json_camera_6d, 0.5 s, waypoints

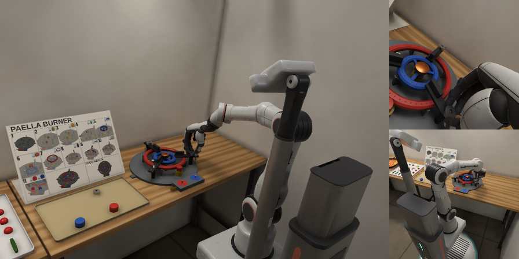R -9 111 1481, -15 90 41, -68 -39 62, 15, tips 20 48 176, 34 87 178, 9 82 177, -14 57 91, -30 56 82. Base. Camera 760, 12 -91 -39
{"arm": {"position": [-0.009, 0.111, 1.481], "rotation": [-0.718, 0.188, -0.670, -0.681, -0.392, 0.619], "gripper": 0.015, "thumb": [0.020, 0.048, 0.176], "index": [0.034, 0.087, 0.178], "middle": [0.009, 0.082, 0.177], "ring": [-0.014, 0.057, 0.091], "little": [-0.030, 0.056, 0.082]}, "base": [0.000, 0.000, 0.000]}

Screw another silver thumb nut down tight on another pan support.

{"arm": {"position": [-0.011, 0.111, 1.480], "rotation": [-0.880, 0.081, -0.469, -0.454, -0.436, 0.777], "gripper": 0.000, "thumb": [0.028, 0.090, 0.158], "index": [0.030, 0.067, 0.170], "middle": [0.008, 0.064, 0.168], "ring": [-0.014, 0.058, 0.083], "little": [-0.030, 0.058, 0.075]}, "base": [0.000, 0.000, 0.000]}
